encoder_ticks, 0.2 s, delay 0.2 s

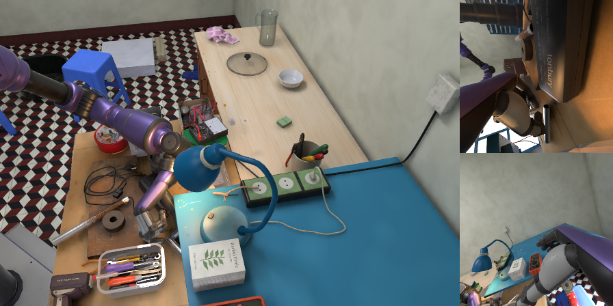R joints 52 35 -45 101 -93 40 -143, 782 -9 422, -20 87 -45, 94 30 17, 168, tips 26 -19 216, 37 182 218, 7 183 219, -22 184 213, -49 181 180. L joints -3 38 6 102 94 -76 -144, 622 438 40, 71 -37 -60, 51 85 8, 2, tips 29 -62 196, 33 -103 198, 10 -76 130, -17 -71 116, -37 -68 104. Torso joints 416. Camera 1103 37 1142, -35 58 -74, 85 53 2
2641,2450,1534,3203,990,2500,424,168,26,-19,216,37,182,218,7,183,219,-22,184,213,-49,181,180,2014,2480,2116,3204,3116,1183,411,2,29,-62,196,33,-103,198,10,-76,130,-17,-71,116,-37,-68,104,416

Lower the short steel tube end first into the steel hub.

2641,2449,1535,3201,994,2501,420,168,26,-18,216,37,182,218,7,183,219,-22,184,213,-49,181,180,2025,2474,2103,3173,3104,1189,394,2,29,-62,196,32,-103,198,10,-76,130,-17,-71,116,-37,-69,105,416
